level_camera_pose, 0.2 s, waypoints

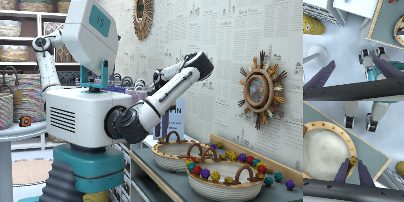R 49 353 1423, 0 100 0, -70 0 71, 30. L -238 118 1625, 0 100 0, 70 0 -71, 128. Base. Camera 1274, 0 14 99, 100 -2 0
R512588606500600500430500571030 L441530656500600500570500429128 B500500500

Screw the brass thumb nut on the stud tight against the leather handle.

R512587606500600500405500532030
